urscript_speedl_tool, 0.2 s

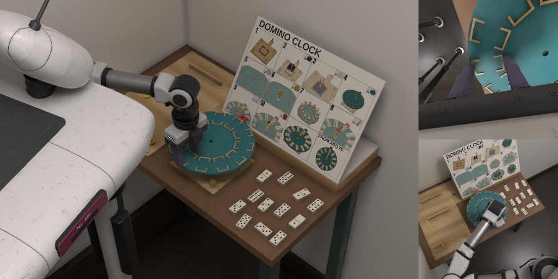R -79 1329 1280, -1 100 0, 69 1 73, 51. Base. Camera 1422, -1 70 71, 100 2 0

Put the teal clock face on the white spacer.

speedl(in_tool([-0.008, 0.000, 0.016, 0.00, 0.00, 0.00]), a=5)
rq_move(160)
set_base([0.000, 0.000, 0.00])
